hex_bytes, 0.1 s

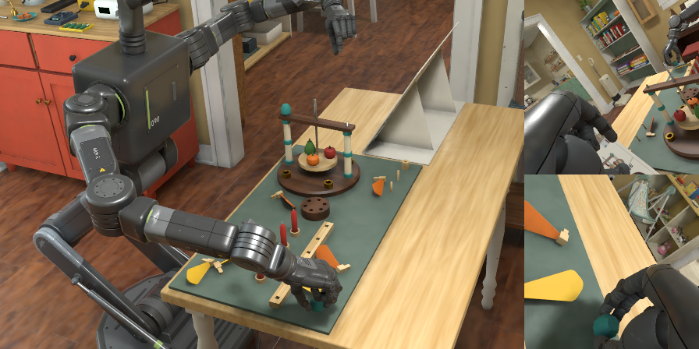R 34 909 1001, 8 100 3, 95 -8 31, 20, tips 15 29 124, 24 63 125, 6 64 125, -10 40 61, -21 39 55. L 161 695 1823, 2 85 -52, -19 51 84, 15, tips 15 -26 124, 16 -68 125, 6 -44 74, -10 -40 66, -21 -39 60. Base. Camera 955, -4 52 86, 100 8 0

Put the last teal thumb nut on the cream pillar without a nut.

8028017CC800800800F218008008008008008008008008008018007E97F97FA7F4800800800800800800D97800800800800800800800800800800800800800800800800800800
